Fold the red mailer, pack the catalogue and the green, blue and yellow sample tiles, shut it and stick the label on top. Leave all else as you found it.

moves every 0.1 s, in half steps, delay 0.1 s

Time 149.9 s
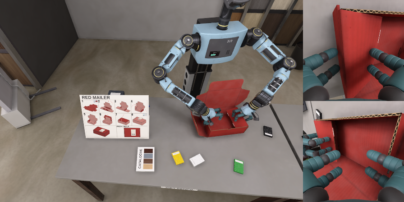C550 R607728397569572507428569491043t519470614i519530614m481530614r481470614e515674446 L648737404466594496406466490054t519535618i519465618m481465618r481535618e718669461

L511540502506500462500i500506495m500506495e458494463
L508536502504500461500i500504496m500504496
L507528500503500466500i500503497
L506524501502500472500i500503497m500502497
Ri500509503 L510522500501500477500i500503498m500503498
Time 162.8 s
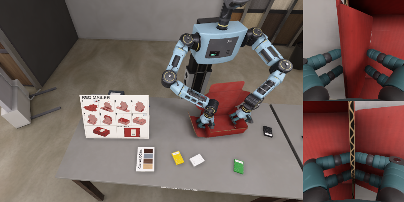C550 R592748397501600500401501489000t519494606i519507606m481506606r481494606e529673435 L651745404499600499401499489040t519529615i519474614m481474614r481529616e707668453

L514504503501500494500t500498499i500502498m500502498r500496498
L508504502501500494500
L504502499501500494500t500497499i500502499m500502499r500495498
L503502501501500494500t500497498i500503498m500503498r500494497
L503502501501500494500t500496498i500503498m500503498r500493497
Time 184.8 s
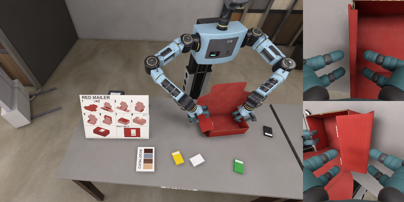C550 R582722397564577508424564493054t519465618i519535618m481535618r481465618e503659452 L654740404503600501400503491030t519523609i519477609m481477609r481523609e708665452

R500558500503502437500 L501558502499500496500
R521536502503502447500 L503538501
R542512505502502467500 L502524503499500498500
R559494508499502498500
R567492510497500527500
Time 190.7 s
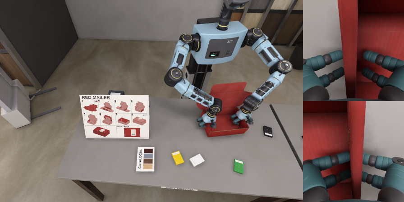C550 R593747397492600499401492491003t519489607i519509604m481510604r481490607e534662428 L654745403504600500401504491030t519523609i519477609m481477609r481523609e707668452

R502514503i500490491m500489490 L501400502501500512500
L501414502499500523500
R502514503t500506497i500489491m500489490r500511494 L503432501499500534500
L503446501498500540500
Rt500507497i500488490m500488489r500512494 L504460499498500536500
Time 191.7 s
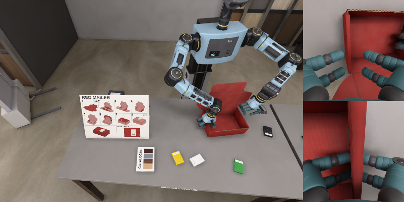C550 R593748397492600499401492491002t519490605i519509603m481510603r481491606e535663428 L654721404476597498403476491030t519523609i519477609m481477609r481523609e720661460

hold
hold
Rt500509494r500514488 L502500499
L501500497
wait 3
R502520503t500508495i500489493m500489493r500513490
R504528502500500500500t500506496i500492495m500491495r500511492
R504532502i500493497m500493497r500509493
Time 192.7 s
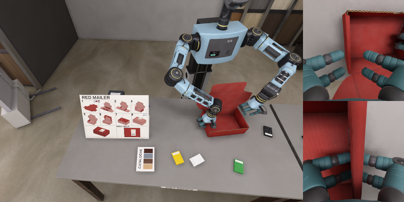C550 R593748397492600499401492491003t519490606i519509603m481510603r481491605e535663428 L654721403476597498403476491030t519523609i519477609m481477609r481523609e720661460

R504536502t500504498i500495499m500494499r500508495
Ri500495500m500495500r500506497
R501534502t500503499i500496500
Ri500496501r500505499
Rt500502500m500495501r500504500
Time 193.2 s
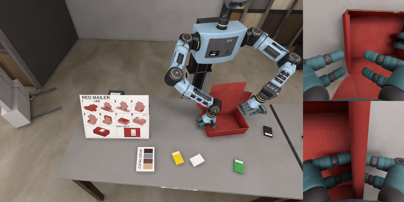C550 R594749397493600498401493491003t519491605i519511602m481511602r481492602e535663429 L654721404476597498403476491030t519523609i519477609m481477609r481523609e720661459

hold
Ri500496501m500495501r500503501
hold
Rt500501500
R499522503i500498500m500497500r500501501
R498514504t500499500i500500499m500500499r500500501
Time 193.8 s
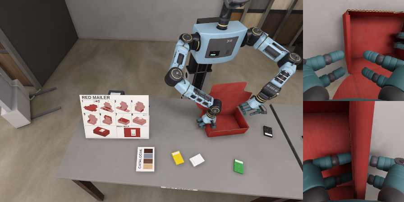C550 R594749397493600499401493491004t519491605i519511603m481512603r481493601e535664429 L654721404476597498403476491030t519523609i519477609m481477609r481523609e720661459

R497510502t500498500i500501500m500501500r500498501
Rt500499500m500501500 L500500500
R498504504
R498504504
hold
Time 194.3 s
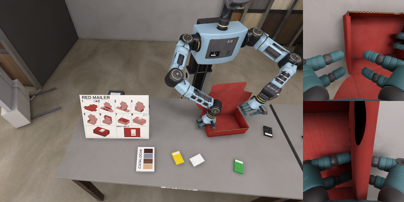C550 R594750397492600499401492491007t519489605i519513603m481514603r481491602e535664429 L654721403476597498403476491030t519523609i519477609m481477609r481523609e720661460

Rr500501500
hold
hold
Rt500502500i500498502m500498502r500501503
Rt500506497i500491497m500490497r500507499
Rt500510493i500485491m500485490r500513492
hold
Rt500508494m500487490
R498506504
hold
R498508504
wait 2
R498512504t500506497i500490493m500490493r500509494
R498516504t500504498i500492495m500492495r500508496
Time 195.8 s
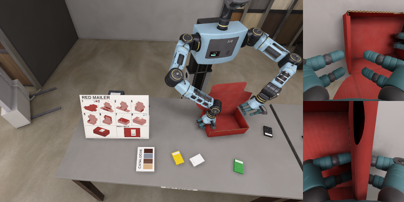C550 R594750397492600499401492491003t519491605i519510604m481511604r481492603e535664429 L654721403476597498403476491030t519523609i519477609m481477609r481523609e720661460

R498518504i500493496m500493496r500506497
R498522504t500503499i500494497m500494497r500505498
Rt500503498i500495498m500495497r500504499
Rt500502499m500495498r500503500
Ri500496499
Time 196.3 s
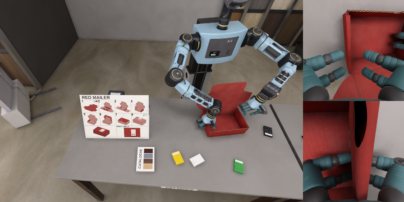C550 R594750397492600499401492491004t519491605i519511604m481512604r481492603e535664429 L654721404476597498403476491030t519523609i519477609m481477609r481523609e720661460

Rm500496499
Rr500502500
Ri500496499
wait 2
Rt500501500i500498500m500498500r500501501
Rt500500501i500499500m500500501r500500501
Rt500498500i500501500m500501500r500499500
R497524502i500501500m500501500
Rt500499500r500499500
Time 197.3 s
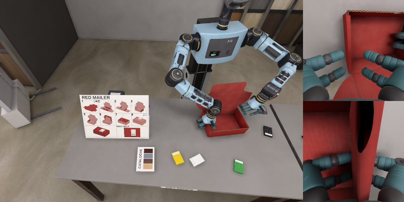C550 R594751397492600499401492491007t519490605i519513604m481514605r481491603e536664429 L654721403476597498403476491030t519523609i519477609m481477609r481523609e720661460

R495524503
hold
hold
Ri500499500
Rm500499499
hold
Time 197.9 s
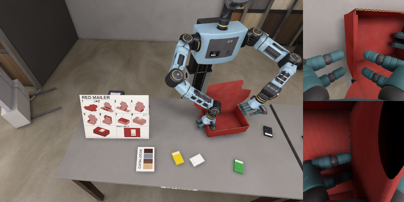C550 R594752397492600499401492491008t519490605i519514604m481514604r481490603e536665429 L654721403476597498403476491030t519523609i519477609m481477609r481523609e720661460

Ri500498499m500498499
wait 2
R498498504
R498486504
R499482503502500492500i500498499
R500482500503500486500
Rm500498499
R499494503502500492500i500497499
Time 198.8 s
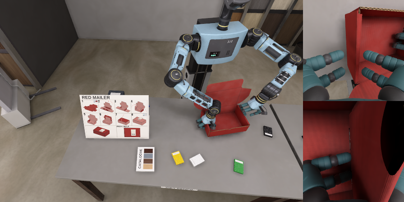C550 R593750397495600500401495491008t519489605i519514605m481514605r481490603e534664429 L654721403476597498403476491030t519523609i519477609m481477609r481523609e720661460

hold
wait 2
Ri500498498
hold
R497498502
Rt500500499
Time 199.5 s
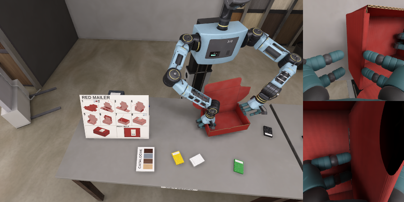C550 R594750397498600500400498491007t519489606i519513605m481514605r481490603e532664430 L654721403476597498403476491030t519523609i519477609m481477609r481523609e720661460

Rm500498498
Ri500498498
hold
Rt500501499
hold
Rt500502503i500504504m500504504r500495506
Rt500499502i500500502m500500502r500498504
Rt500504498i500491496m500491496r500507498
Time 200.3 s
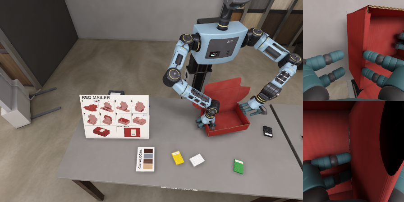C550 R593750397498600500400498491008t519489606i519513605m481514605r481489604e532664430 L654721403476597498403476491030t519523609i519477609m481477609r481523609e720661460

Rt500509491i500482485m500482486r500516488
Rt500510490i500481483m500482484r500516486
Rt500508493i500485486m500485487r500513489
Rt500507495r500513490
hold
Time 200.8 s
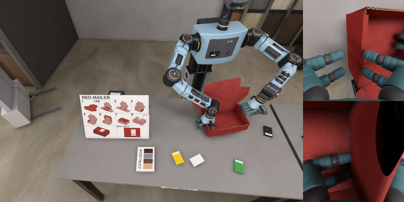C550 R593750397498600500400498491003t519491605i519511606m481511606r481492605e532664430 L654721403476597498403476491030t519523609i519477609m481477609r481523609e720661460

hold
Rt500504497i500492494m500492494r500507495 L502502503
Rt500500499i500500499m500500499r500500499 L502506503499500503500
Rt500498500i500502500m500502500r500498500 L505510504
Rt500497500i500503500m500503500r500497500 L507514503498500504500
R501498502500500500500 L509524503498500508500
R502498503498500501500i500500499 L511534502499500513500e510512515
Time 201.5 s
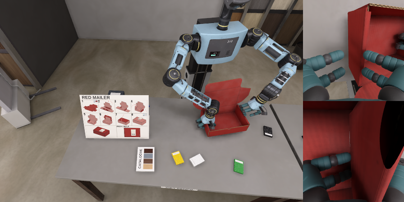C550 R593750397498600500400498491010t519488606i519515607m481515607r481489606e532664430 L655723403474597498404474491030t519523609i519477609m481477609r481523609e721662461

R502498503499500503500 L515544504499500516500
R502498503i500498498m500499498 L517550503497500517500
Rm500498498r500501499 L515552504497500517500
R501498502i500497497 L512550504497500517500
R501498502t500501499i500495497 L509534503499500513500
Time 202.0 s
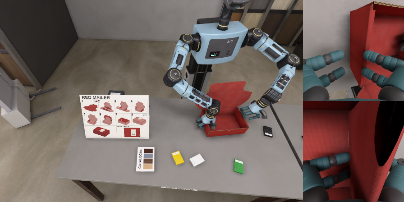C550 R594750397496600500401496491014t519487606i519517608m481517607r481487606e533664430 L658733403463593497407463492030t519523609i519477609m481477609r481523609e724666465

Ri500494496m500496497
Ri500493496m500495497 L501506502
Rt500501498i500493495m500494496r500502498
R501498502499500498500i500492495
R501498502i500492494m500494495
Rm500493495 Lt500499501r500500501
Rt500502498i500491494
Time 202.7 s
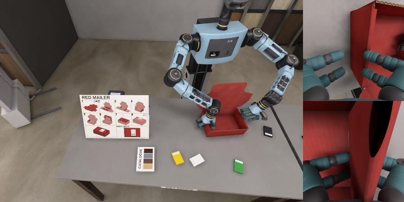C550 R594750397495600500401495491013t519487606i519517608m481517607r481488605e534664429 L658735403459591496409458492030t519523609i519477609m481477609r481523608e724668467

R498498501t500502503i500499500m500500501r500497503 L500504500
R493500500499502498500t500500503i500501501m500502502r500497504e496496501 L498500497
R491500501t500501500i500492496m500493497r500505499e491492501 L495500496502502499500r500500502
Rt500507493i500484488m500484488r500514490 L491500497
R494500502t500511489i500480483m500480483r500519483 L490502500r500500501
R498500501t500509493i500484486m500484487r500514488 L493506500
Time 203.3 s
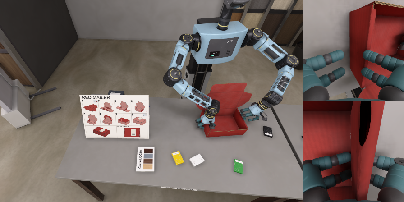C550 R592750397495600500400495492005t519491605i519512606m481512606r481492605e533663429 L658735403459591497409458493029t519523609i519477609m481477609r481522609e724668466

Rt500505496i500485487m500486488r500512490 L496508501
hold
Lt500501501r500502502
L498508501501500497500r500503502
Lt500502501
hold
Rt500504497 L497508502r500503503
Lt500502502r500503503
Rt500503498i500487488m500487489r500510491
R498500501500500493500t500502499i500489490m500489491r500508493 Lr500504503
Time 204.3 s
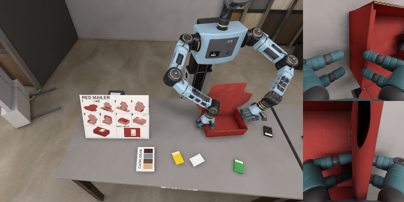C550 R592750397495600500400495492003t519492605i519512606m481512606r481492605e533663429 L657735403458591496409458493029t519523608i519477609m481477609r481522608e723668466

R498500501500500490500t500501500i500491492m500491493r500506495 L497510502
R498506501t500500501i500492493m500492494r500505496
R497512502t500500501i500493494m500493495r500504497
R497518502t500499501m500494495
R497522502i500493495r500503497
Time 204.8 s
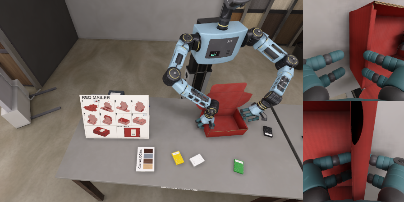C550 R592750397498600499400498492005t519491606i519512607m481512607r481492606e532663430 L657735403458591496409458493030t519523609i519477609m481477609r481523608e723668466

Ri500494495 Lt500501502r500503504
Rt500501498i500494496m500495496
hold
Rm500495497
Ri500495496r500503498
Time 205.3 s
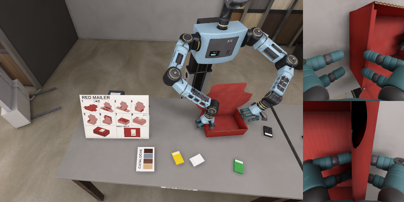C550 R592750397498600499400498492005t519491605i519513606m481512606r481492605e532664430 L658735403458591496410458493030t519523609i519477609m481477609r481523609e723668466

hold
L494510502
hold
hold
Rt500499500i500497498m500497498r500501499
Rt500500501i500499500m500499500r500499500
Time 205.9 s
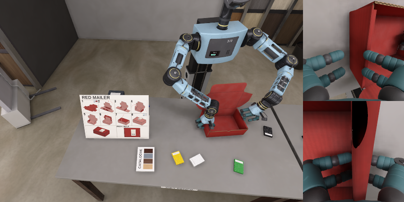C550 R592750397498600499400498492005t519491605i519513606m481513606r481492605e532664430 L658735403458591496410458493030t519523609i519477609m481477609r481523609e723668466

Rt500498500i500502500m500502500r500498500
Lt500500501
R494522502
R494522502
R494524502
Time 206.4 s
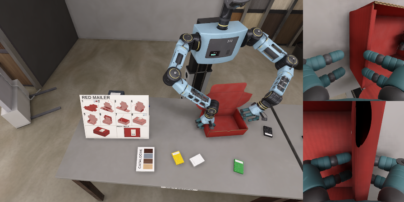C550 R593751397499600499400499492010t519489606i519516606m481515606r481490605e532664430 L658735403458591496409458493030t519523609i519477609m481477609r481523609e723668466

Ri500499500m500499500
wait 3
Rm500498500
Ri500498500
hold
hold
R491524501501500502500
R488524501501500504500i500498499 Lr500504503
R487524502500500507500
R487524502501500509500
Lt500499500
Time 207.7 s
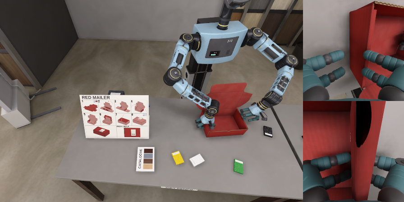C550 R592751397495600499400495492009t519489606i519514606m481514606r481489605e533664430 L658735403458591496409458493030t519524609i519477609m481477609r481523609e723668465

hold
Rr500501500 Lr500503503
Rt500501499i500500499m500500499
Ri500501500
Rr500502499
hold
Rt500501499
Ri500499500m500501500
Ri500498500
Rt500497503i500498503m500498503r500497503
R491524501502500499500i500500503r500497504
Rt500497503i500503502m500498503
R491526501501500497500i500501501m500501501
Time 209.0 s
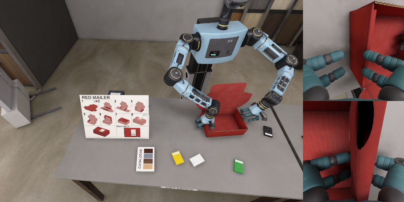C550 R592751397494600499400494492010t519487608i519514608m481513608r481487607e533664429 L658735403458591496409458493030t519523609i519477609m481477609r481523609e723668465

Rt500502499i500496498m500497498r500503498
Rt500505497i500491495m500493495r500508495 Lt499498500
Rt500507496i500489493m500490493r500510493
hold
Lt500499500
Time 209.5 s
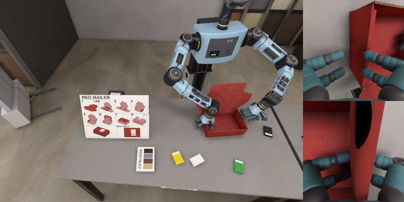C550 R592751397495600499400495492006t519489607i519512608m481512608r481489607e533664429 L658735403458591496409458493030t518523609i519477609m481477609r481523609e723668465

hold
hold
Rt500506495i500487489m500487489r500512490 Lt501499500
Rt500509492i500483484m500483484r500516485
Ri500483484
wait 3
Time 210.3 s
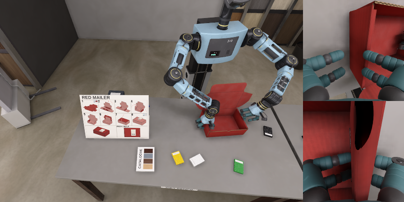C550 R592751397494600499400494492003t519491605i519511607m481510607r481491606e533664429 L657735403458591496409458493030t519523609i519477609m481477609r481523609e723668465

hold
Rt500504497i500491493m500491493r500508494
Rt500501500i500501500m500501500r500501500
Rt500498500i500502500m500502500r500498500
Rt500498500i500502500m500502500r500498500
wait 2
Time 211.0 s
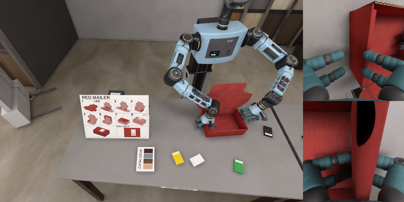C550 R592751397494600499400494492007t519490606i519513608m481513608r481489607e533664429 L658735403458591496409458493030t519523609i519477609m481477609r481523609e723668465

Lt500500501
hold
Ri500499499m500499499
hold
hold
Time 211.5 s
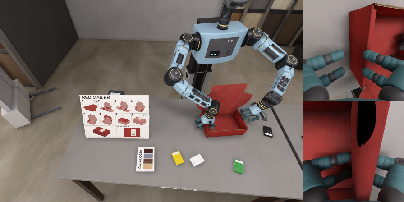C550 R592751397494600499400494492008t519489606i519514608m481513608r481489607e533664429 L658735403458591496409458493030t519523609i519477609m481477609r481523609e723668465

hold
hold
Lt499500500
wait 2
R491524501502500496500t500497500i500502500m500502500r500497500 Lt500500501
hold
Rm500502500
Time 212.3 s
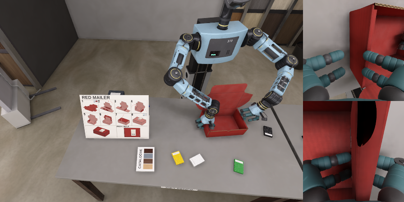C550 R592751397495600499400494492009t519489606i519514607m481514607r481488607e533664429 L658735403458591496409458493030t518523609i519477609m481477609r481523609e723668465

hold
R489526502
Rt500499501i500501501m500501501r500498501
Rt500498502 Lt501500501
Rm500501501r500497501 Lr500502503
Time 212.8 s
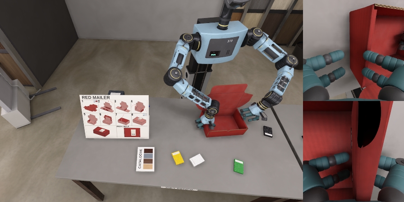C550 R592751397495600499400495492013t519486606i519516608m481516608r481486607e533664430 L658735403458591496409458493030t518523609i519477609m481477609r481524609e723668465

Rt500498502i500501501m500501501r500498501
hold
Rr500499501
hold
hold
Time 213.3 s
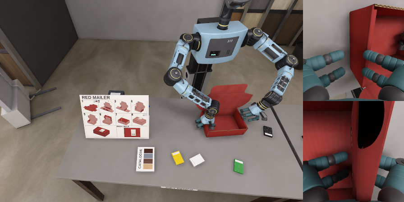C550 R592751397495600499400495492017t519483609i519517609m481517609r481483608e533664430 L658735403458591496409458493030t519523609i519477609m481477609r481524609e723668465

R491518501t500501500i500499500m500499500r500501500 L493506500
R493514500501502497500t500503498i500495497m500495497r500505497 L494500502r500501503
R494508502t500501500i500499500m500499500r500501500 L494496502
R496504501t500503498i500495497m500495497r500505497 L496490501r500502502
R494502502t500505497i500492495m500492495r500507496 L494478499
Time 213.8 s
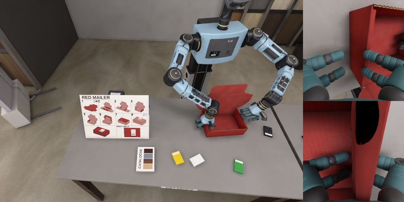C550 R592751397495600499400495493013t519485608i519515608m481515608r481486608e533664430 L657735403459591497409459493030t519523610i519477609m481477609r481523610e723668465

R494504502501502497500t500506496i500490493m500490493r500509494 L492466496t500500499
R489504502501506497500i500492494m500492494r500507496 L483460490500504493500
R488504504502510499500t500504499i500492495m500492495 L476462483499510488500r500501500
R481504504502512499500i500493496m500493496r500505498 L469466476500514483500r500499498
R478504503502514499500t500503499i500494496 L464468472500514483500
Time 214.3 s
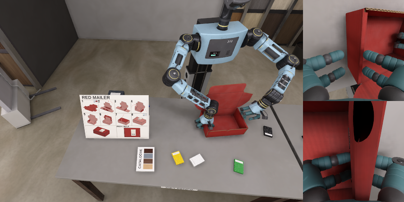C550 R591751397496600500400496496004t519490606i519511607m481511607r481490605e531664430 L655728400463593498407463496030t519523609i519477609m481477609r481525611e722666463

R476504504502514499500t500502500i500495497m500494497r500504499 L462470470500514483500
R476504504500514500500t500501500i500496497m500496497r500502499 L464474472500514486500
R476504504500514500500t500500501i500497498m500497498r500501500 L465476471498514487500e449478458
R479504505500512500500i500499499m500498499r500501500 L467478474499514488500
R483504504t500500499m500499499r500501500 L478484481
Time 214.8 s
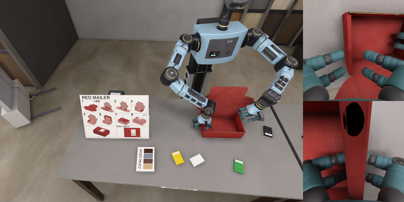C550 R587751397497600500400497506006t519489608i519511607m481511608r481489607e528664432 L648722394473596502404473506030t519523609i519477609m481477609r481523609e712662453

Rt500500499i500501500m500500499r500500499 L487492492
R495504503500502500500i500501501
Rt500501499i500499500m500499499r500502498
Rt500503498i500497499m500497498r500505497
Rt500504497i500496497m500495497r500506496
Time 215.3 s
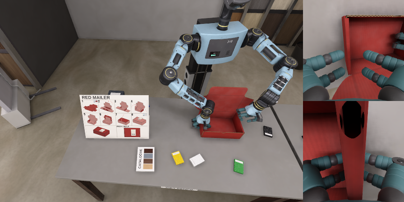C550 R585751397497600500400497509006t519488607i519511607m481511607r481489607e527664432 L646721392476597502403476509030t519523609i519477609m481477609r481523609e708660450

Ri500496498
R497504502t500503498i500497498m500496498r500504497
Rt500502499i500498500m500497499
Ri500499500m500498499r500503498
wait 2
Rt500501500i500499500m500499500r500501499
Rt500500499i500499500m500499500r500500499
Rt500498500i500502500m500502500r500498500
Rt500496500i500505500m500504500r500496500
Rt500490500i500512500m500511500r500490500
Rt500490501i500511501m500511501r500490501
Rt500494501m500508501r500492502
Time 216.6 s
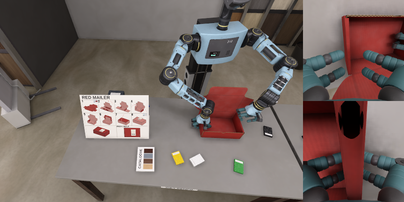C550 R585751397497600500400497509020t519481608i519518608m481518608r481483607e527664432 L646721392476597502403476509030t519523609i519477609m481477609r481523609e708660450

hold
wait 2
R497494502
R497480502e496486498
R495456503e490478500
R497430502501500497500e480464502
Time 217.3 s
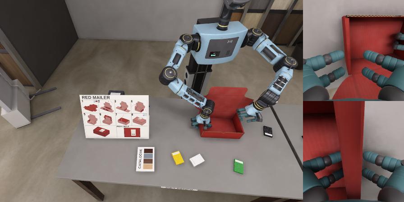C550 R585750397497600500400497509029t519477609i519523609m481523609r481477609e526663432 L646721392476597502403476509030t519523609i519477609m481477609r481523609e708660450

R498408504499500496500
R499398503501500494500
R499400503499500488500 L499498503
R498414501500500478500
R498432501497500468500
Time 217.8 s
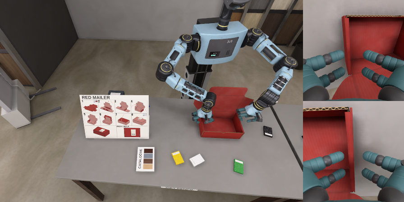C550 R585732398500600500400500509029t519477609i519523609m481523609r481477609e520655434 L646721392476597502403476509030t519523609i519477609m481477609r481523609e708660450

R498446501497500461500
R499460503498500465500
R499476503
hold
R501496502501500497500
